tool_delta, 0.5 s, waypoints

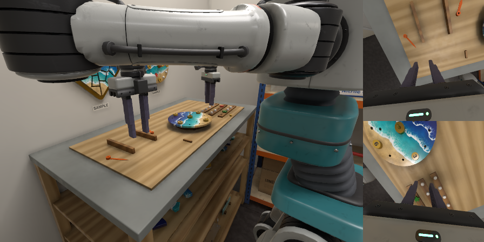R 152 248 973, -1 100 0, -34 0 94, 39. L -136 213 499, 0 100 0, 68 0 73, 37. Base. Camera 334, -1 35 94, 100 2 0

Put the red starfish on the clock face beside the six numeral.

R366587525500500499500 L500500500500500500500 B500500500
